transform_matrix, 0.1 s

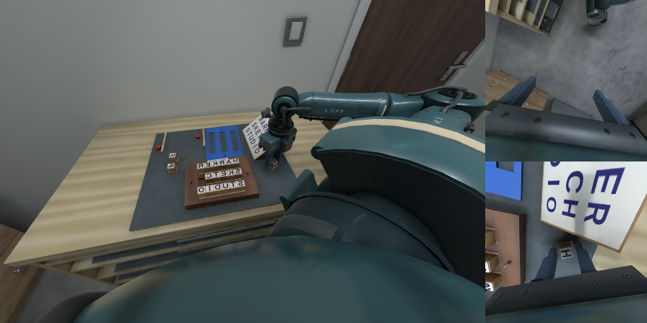R 279 -411 39, 1 0 -100, -17 -99 0, 36. L 349 430 147, 1 -1 -100, -95 30 -1, 110. Base. Head -46 46. Camera 85 -58 433, 48 -50 -72, -72 -69 0
right matrix: 0.985 -0.172 0.013 0.279 -0.172 -0.985 -0.004 -0.411 0.014 0.002 -1.000 0.039; gripper: 0.036
left matrix: -0.300 -0.954 0.014 0.349 -0.954 0.300 -0.006 0.430 0.002 -0.015 -1.000 0.147; gripper: 0.110
base: 0.000 0.000 0.000
head: -0.806 0.798

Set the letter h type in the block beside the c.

right matrix: 0.985 -0.173 0.014 0.278 -0.173 -0.985 -0.004 -0.411 0.014 0.001 -1.000 0.034
head: -0.804 0.798
